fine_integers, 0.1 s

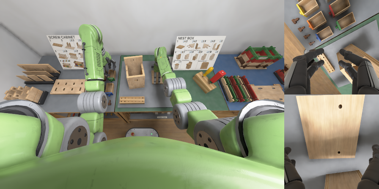R 638 -130 51, -1 0 -100, -100 0 1, 126, tips 18 -101 127, 18 102 129, -18 103 128, -18 -102 129. L 522 230 258, 0 -1 -100, 87 -50 0, 39, tips 18 28 146, 18 -28 146, -18 -28 147, -18 28 147. Base. Head 0 65. Camera 95 0 787, 42 0 -91, 0 -100 0
63798,-13034,5058,22203,-22145,-74,12610,1805,-10076,12716,1842,10167,12897,-1842,10277,12836,-1842,-10198,12875,52160,22979,25797,27128,15719,-40,3942,1787,2756,14635,1842,-2786,14637,-1842,-2819,14679,-1842,2801,14668,0,0,0,-6,11355

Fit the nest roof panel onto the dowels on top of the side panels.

63756,-12999,4358,22239,-22182,14,12610,1805,-9576,13116,1842,9567,13297,-1842,9636,13257,-1842,-9598,13275,52149,22976,25801,27129,15719,-40,3968,1786,2765,14633,1842,-2746,14629,-1842,-2830,14673,-1842,2813,14662,18,13,5,-2,11353
